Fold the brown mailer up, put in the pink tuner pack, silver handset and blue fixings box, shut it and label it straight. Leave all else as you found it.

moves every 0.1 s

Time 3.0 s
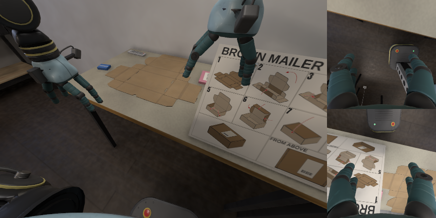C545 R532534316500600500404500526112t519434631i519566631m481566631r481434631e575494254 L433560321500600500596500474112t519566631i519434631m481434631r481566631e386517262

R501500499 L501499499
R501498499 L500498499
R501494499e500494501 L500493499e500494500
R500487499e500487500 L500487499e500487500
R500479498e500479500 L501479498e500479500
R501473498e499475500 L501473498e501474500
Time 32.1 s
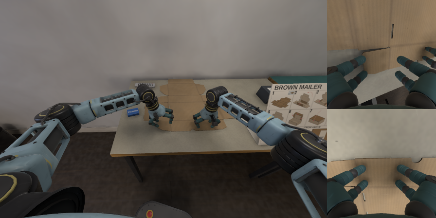C545 R561635351500600500400500498060t519462620i519538620m481538620r481462620e587570280 L503629351537593501593463502060t519538620i519462620m481462620r481538620e417574311

Rr500499501
Ri500503502
L502499500
L504492500500500498500m500502499
L506484500501500495500
Rt500502501m500502501 L510476500501500492500m500503499
L514473500501500489500
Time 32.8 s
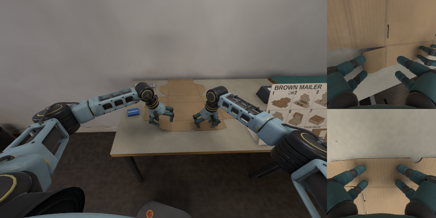C545 R561635351500600500400500498060t519462620i519538620m481538620r481462620e587570280 L504624351541591502591459502060t519538620i519461620m481461620r481538620e416573310

L520471500500500486500
Ri500503501r500498501 L526472500500500483500i500504500
L535478501500501482500
L541486501501501483500m500503500
Rt500502500 L542500501500500486500e518510505
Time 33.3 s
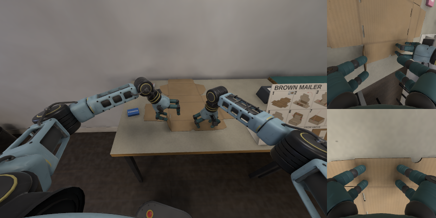C545 R561635351500600500400500498060t519462620i519538620m481538620r481462620e587570280 L515613352559580502580441502056t519538620i519466619m481466619r481538620e418574311

L540512501500500490500i500499501m500499501
Rr500498500 L535520501500500492500i500496502m500496502
Ri500503501 L531525500500500493500i500493502m500493502
L525529500500500493500i500489503m500489503
L520527500500500493500i500491501m500494501
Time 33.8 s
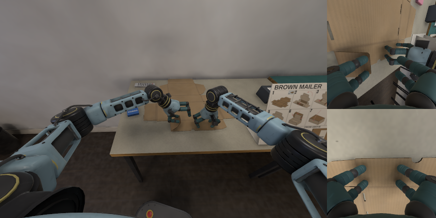C545 R560635351500600500400500498060t519462620i519538620m481539620r481463620e587570280 L529619352569573501573431502057t519538620i519465620m481464620r481538620e426579312

Rm500501501r500497501 L513519500
L506509500500500500500i500495500
L499493499500500513500i500497500
L491481499500500526500i500498500
Rt500501501m500500501 L476471499500499533500i500499500
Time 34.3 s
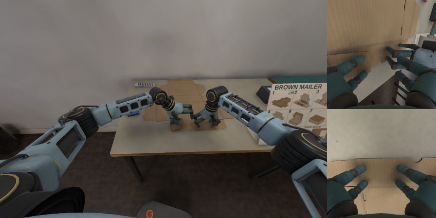C545 R561635351500600500400500498060t519462620i519538620m481538620r481462620e587570280 L532621351563578501578437501062t519538620i519459621m481461620r481538620e431578314

L460469499499499534500i500500499m500501500
L449468499499499530500i500501500
L449469500499500524500i500502500
L464477500499500516500i500502500
Rt500501500m500501500 L481487500
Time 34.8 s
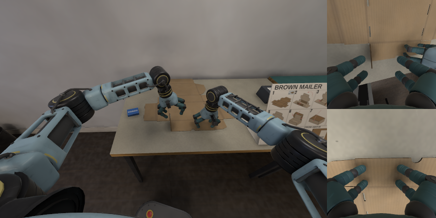C545 R560635351500600500400500498060t519462620i519538620m481538620r481462620e587570280 L513609351529596502596471502061t519538620i519461621m481462621r481538620e429564317

Ri500502500m500501500 L494496500
hold
Rm500500501
Rm500500501
Ri500502501
hold
L500501501
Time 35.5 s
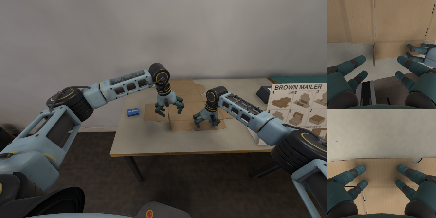C545 R560635351500600500400500498060t519462620i519538620m481538620r481462620e587570280 L511608351526597501597474502060t519538620i519462620m481462621r481538620e429563318

hold
hold
hold
L500509500500500507500t500492494i500508494m500507494r500492494
L499519500500500514500
Rt500500501 L498526500499500520500t500493494i500507494m500507494r500493494
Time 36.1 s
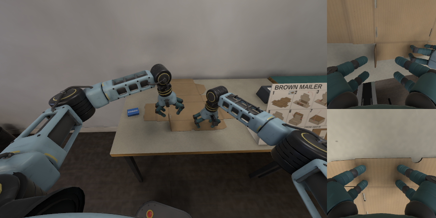C545 R561635351500600500400500498060t519462620i519538620m481538620r481462620e587570280 L511610352522597501597478502051t519533617i519466618m481466618r481534618e432563318

L498528500499500520500t500495495i500505495m500505495r500495495
L498528500500500515500i500504496m500504496r500496496
L499529500500500509500t500497497i500503497m500503497r500497497
L499529499t500497497i500503497m500503497r500497497
L500528500t500497499i500503498m500503498r500497498
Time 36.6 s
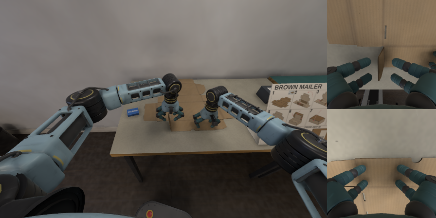C545 R560635351500600500400500498060t519462620i519538620m481538620r481462620e587570280 L510623352500600500600500502036t519526610i519473611m481473611r481526611e441565319

L500520500t500496499i500503498m500503498r500497498
Lt500495500i500504499m500504499r500496499
Lt500495500i500504500m500504500r500495500
Lt500495500i500505500m500505500r500495500
Lt500495500i500505500m500505500r500495500
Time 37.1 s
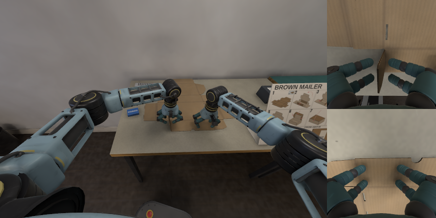C545 R560635351500600500400500498060t519462620i519538620m481538620r481462620e587570280 L510628352500600500600500502025t519519609i519478609m481478609r481521609e441567319

R500507498r500499500 Lt500495500i500505500m500505500r500495500
R500504498 Lt500495500i500505500m500505500r500495500
R500501498t500501500 Lt500495500i500505500m500505500r500495500
R500498498 Lt500495500i500505500m500505500r500495500
R500494498i500502501 Lt500495500i500505500m500505500r500495500
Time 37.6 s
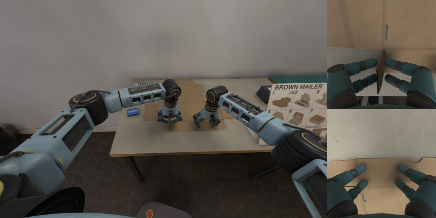C545 R560635351500600500400500498060t519462620i519538620m481538620r481461620e587570279 L510628352500600500600500502010t519512609i519485609m481485609r481514609e441567318

R500491498 Lt500495500i500505500m500505500r500495500
R500489498i500499500m500499500r500501500 Lt500495500i500505500m500505500r500495500
R499489498t500499500m500500499 Li500505500m500505500r500495500
R501489499i500498499 L499500497t500500499i500500499m500500499r500495500
R510488503500503504500 L496500488500503500500t500496496i500506495m500506495r500496496
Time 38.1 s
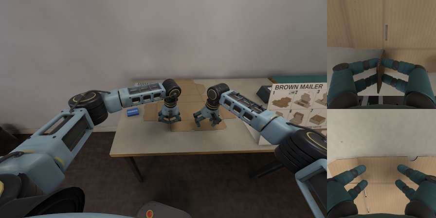C545 R560631350500600500400500498060t519462620i519539621m481538620r481462620e588568279 L509628351500600500600500502000t519507610i519490610m481491610r481507610e441567318

R521486507501506508500 L493499477500506500500t500492493i500511490m500511490r500491491
R529485510501509511500 L490499469500508500500t500490492i500516487m500515487r500488488
R531484510501510512500 L489499466500509500500m500513489
R531484510501510513500 L489500466500510500500t500492494r500489490
R531484511502510513500 L489500466500510500500i500514489r500489491
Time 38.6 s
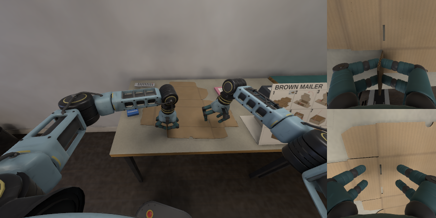C545 R570625354485599502401485509060t519462620i519538620m481538620r481462620e592567278 L506628340500600501600500492000t519505608i519492608m481493608r481506607e433568317

R531484511502509513500 L490500466499510501500
R530485510501509511500 L490499468499509501500
R521489506501506508500 L493499477499507501500
hold
hold
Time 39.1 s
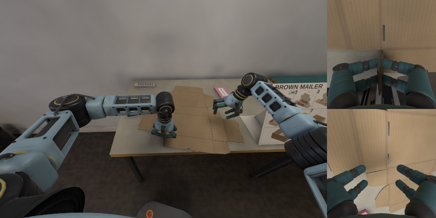C545 R581620358471596506406471519060t519462620i519538620m481538620r481462620e592564278 L502628329499600500598501480000t519505608i519492608m481493608r481506607e427568316

hold
L500500499
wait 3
L499499498
hold
R499499498
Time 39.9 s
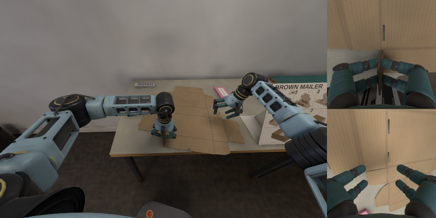C545 R581620358471596506406471519060t519462620i519538620m481538620r481462620e592564278 L502628329499600500598501480000t519505608i519492608m481493608r481506607e427568315

Li500514488m500512491
hold
hold
R499503495500502502500 L494500494500502500500
R498505491501503503500 L488501488500504500500
R498507488501504504500e517507488 L483501484500506500500
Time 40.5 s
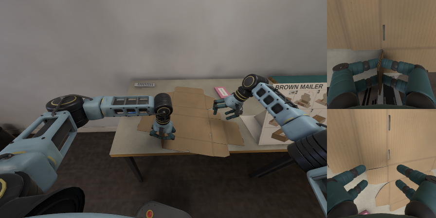C545 R580621357470595507407469521060t519462620i519538620m481538620r481462620e594565277 L500628327499600500597501478000t519505608i519492608m481493608r481506607e426568315

R498507486501504505500 L481500482500507500500
R498508487501504505500 L481499482500507500500
R498508488501504505500 L482499483500506500500
R499505491 L487500488500504500500
hold
